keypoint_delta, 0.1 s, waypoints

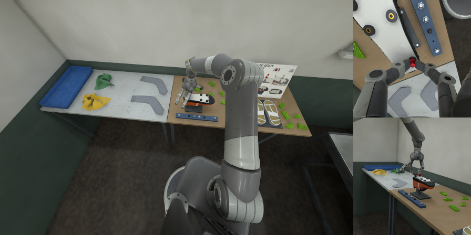R 97 749 633, 0 100 0, -59 0 -81, 8, tips 0 -15 175, 30 127 155, 0 16 176, -30 126 155. Camera 935, 0 87 50, 100 0 0

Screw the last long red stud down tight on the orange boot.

R498501498500499490501499511t500511496m500491496r500499501
